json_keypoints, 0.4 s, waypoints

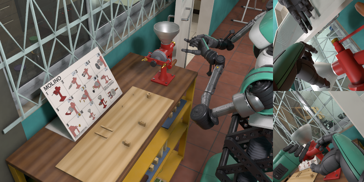R 428 -245 209, 26 96 -1, 91 -25 34, 46, tips 15 16 124, 24 77 125, 6 78 125, -10 40 66, -21 39 60. L 487 -136 246, 97 19 13, -18 98 -8, 62, tips 15 6 124, 15 -99 125, 6 -43 74, -10 -40 66, -21 -39 60. Base. Camera 140 1250 1024, 33 -71 -62, -91 -42 0
{"right": {"points": [396.4, -360.4, 209.2, 398.0, -236.5, 197.3, 458.0, -252.7, 219.8], "thumb": [14.9, 16.2, 124.5], "index": [23.8, 77.1, 125.4], "middle": [6.5, 77.5, 125.3], "ring": [-9.8, 40.0, 66.0], "little": [-21.3, 39.4, 59.5]}, "left": {"points": [370.5, -158.7, 230.3, 480.0, -96.0, 243.2, 494.5, -176.7, 249.6], "thumb": [15.1, 6.1, 124.5], "index": [14.7, -99.4, 125.3], "middle": [6.4, -43.1, 73.6], "ring": [-10.1, -39.9, 66.3], "little": [-21.4, -38.7, 59.6]}, "base": [0.0, 0.0, 0.000]}

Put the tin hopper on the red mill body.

{"right": {"points": [396.6, -360.3, 209.2, 398.1, -236.4, 197.3, 458.3, -252.7, 219.9], "thumb": [15.1, 15.7, 124.5], "index": [23.8, 77.3, 125.4], "middle": [6.5, 77.4, 125.3], "ring": [-9.8, 40.0, 66.1], "little": [-20.8, 38.7, 58.9]}, "left": {"points": [353.3, -162.9, 228.1, 462.6, -100.0, 240.9, 477.4, -180.6, 247.3], "thumb": [15.3, 6.2, 124.5], "index": [14.8, -99.4, 125.3], "middle": [6.4, -43.1, 73.7], "ring": [-9.4, -40.6, 66.6], "little": [-21.2, -38.7, 59.6]}, "base": [0.0, -0.1, 0.000]}
